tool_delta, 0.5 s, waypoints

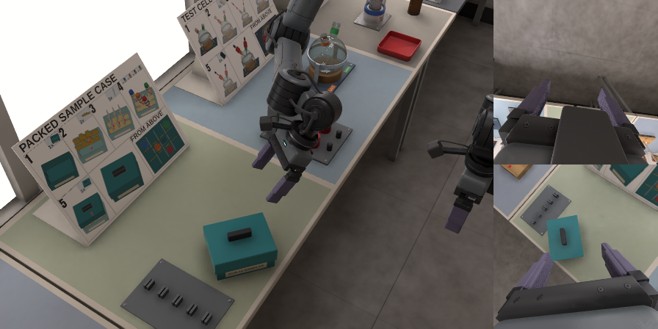R 46 909 812, -52 84 -15, -29 0 96, 94. L 429 851 687, -1 100 0, -54 -1 -84, 94. Base. Camera 1112, 0 73 69, 100 0 0

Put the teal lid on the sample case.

done
